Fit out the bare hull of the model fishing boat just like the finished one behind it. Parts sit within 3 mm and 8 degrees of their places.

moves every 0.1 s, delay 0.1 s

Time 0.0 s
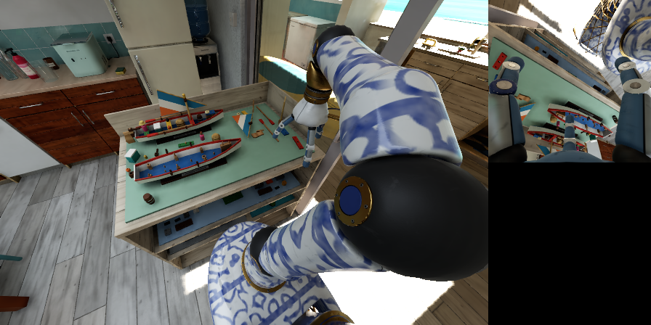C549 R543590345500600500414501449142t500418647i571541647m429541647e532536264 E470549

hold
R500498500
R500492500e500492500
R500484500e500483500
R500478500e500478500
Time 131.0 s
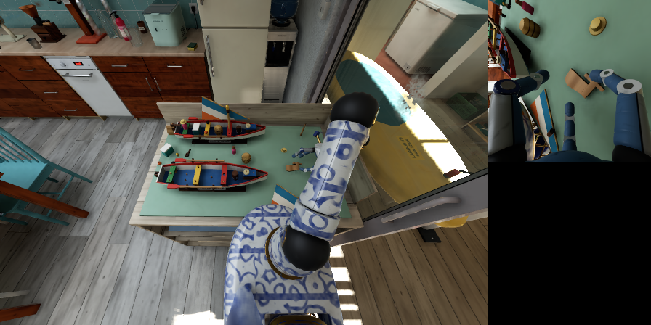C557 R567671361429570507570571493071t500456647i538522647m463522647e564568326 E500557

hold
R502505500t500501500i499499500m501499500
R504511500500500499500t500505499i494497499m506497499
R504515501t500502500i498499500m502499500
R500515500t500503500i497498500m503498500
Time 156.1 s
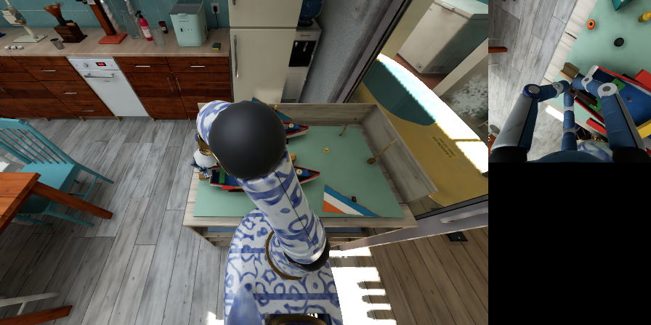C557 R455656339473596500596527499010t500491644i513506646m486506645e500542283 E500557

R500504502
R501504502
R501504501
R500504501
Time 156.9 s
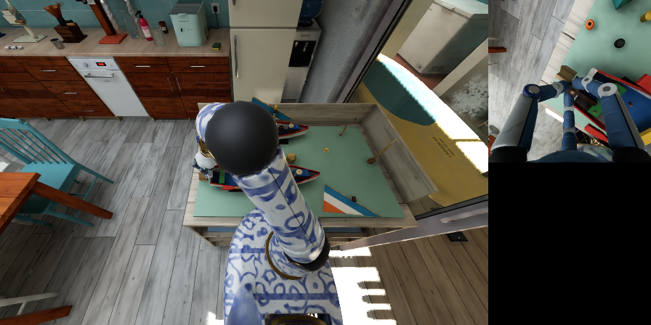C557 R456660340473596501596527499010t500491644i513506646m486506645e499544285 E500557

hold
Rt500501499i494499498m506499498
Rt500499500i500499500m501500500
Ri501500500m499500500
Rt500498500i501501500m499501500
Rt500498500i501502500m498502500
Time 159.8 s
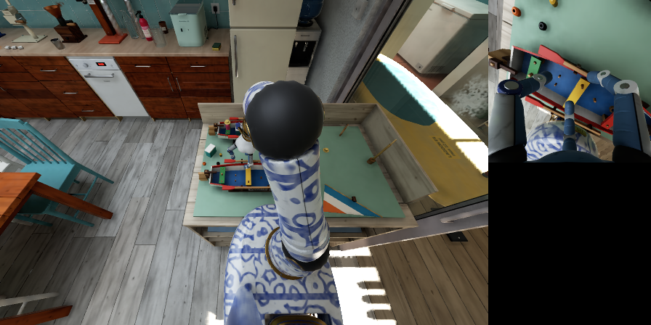C557 R500653353482598501598518493062t500461647i534520647m466519647e512540289 E500557

R564506520500503493500
R564506520500504493500
R564506520500504494500
R563507520501503494500
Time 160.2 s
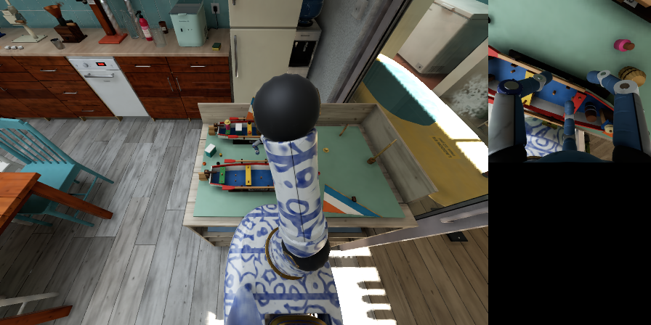C557 R528656362492600500599508488062t500461647i534520647m466519647e515543300 E500557

R562510519501502495500
R553515516500502496500
R541520513500501497500
R523520508501501498500
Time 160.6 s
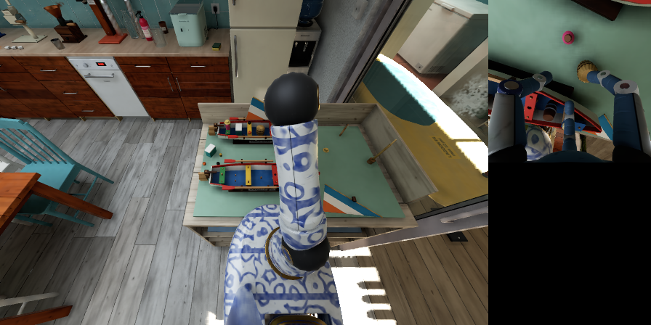C557 R554660370498600500599502484062t500461647i534520647m466519647e521550313 E500557

R510517503e501511512
R503510501501500499500
hold
hold
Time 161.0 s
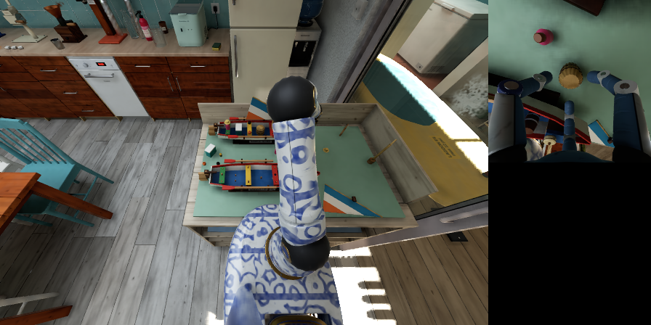C557 R560667372499600501599501484062t500461647i534520647m466519647e523555319 E500557

hold
hold
R501511499t500501500i498498500m502499500
R502521499500500499500t500505499i493496498m507497498
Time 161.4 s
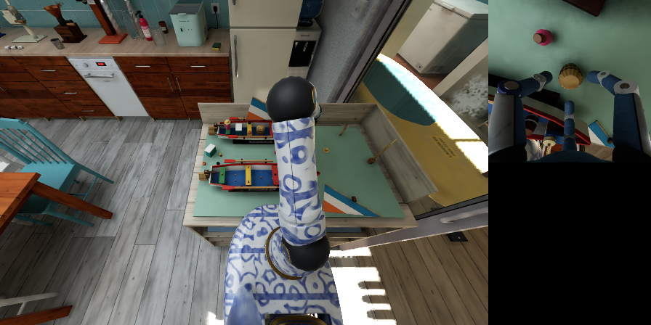C557 R560667372500600501599500484062t500461647i534520647m466519647e523555319 E500557

R501525499t500501500i498499500m502499500
R500522500t500505499i494497499m505497499
R500514499t500500501i501501501m499501501
hold
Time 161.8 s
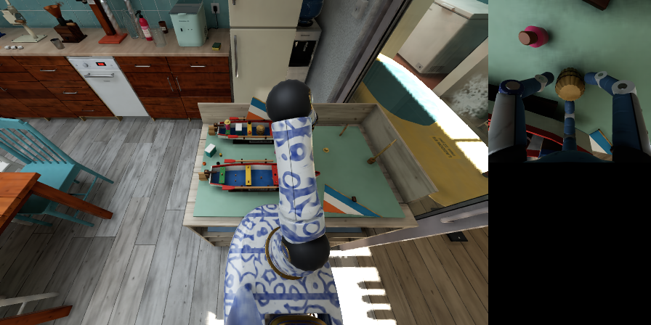C557 R561677371501600501599499484054t500464646i530517646m470517646e523559323 E500557

hold
hold
Rt500504500i497498500m502498500
Rt500506500i495497500m504497500
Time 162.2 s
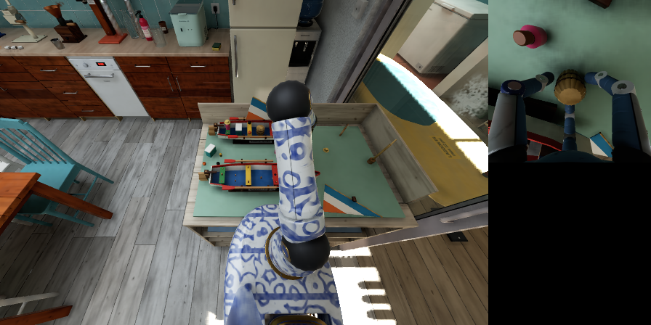C557 R561678371501600501599499484055t500464647i530518647m469518647e523560324 E500557

Rt500506500m504497500
Rt500506500i495497500m504497500
Rt500506500i495497500m504498500
R500500500t500502499i498499499m501500500
Rt500505498i494496497m505497498
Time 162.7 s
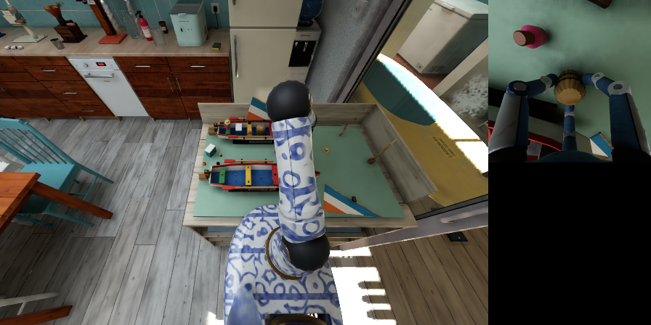C557 R561678371501600501599499484044t500471648i526515647m473515647e523560324 E500557

Rt500508496i490494495m510494496
Rt500510496i487492495m512493495
Ri488493496
Rt500509497
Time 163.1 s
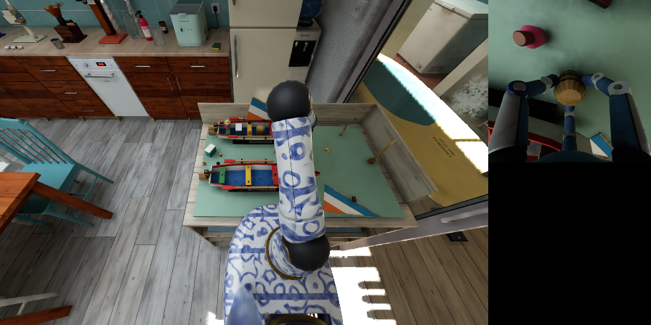C557 R561678371501600501599499484042t500472646i525515646m474515646e523560324 E500557

hold
hold
R500491500
R499480499
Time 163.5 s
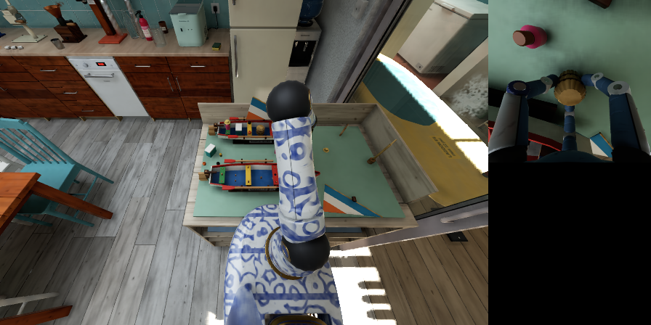C557 R561678371501600501599499484042t500472646i525515647m474515646e523560324 E500557

R496467497
R493458495
R489457491499497501500
R484461488499494501500
